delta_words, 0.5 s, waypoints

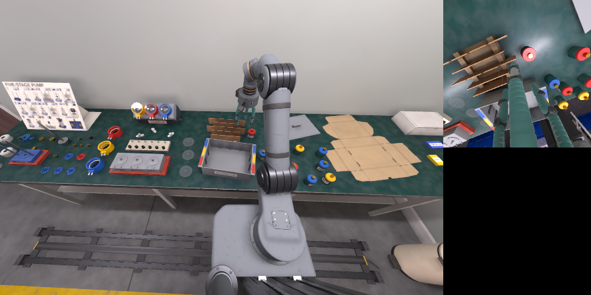R 131 611 619, 0 100 -1, 97 0 25, 67. Base. Head 0 54. Camera 764, 0 81 58, 100 0 0

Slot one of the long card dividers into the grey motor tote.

R left 77 down 19 away 31 ccw 10 close 37 E499500
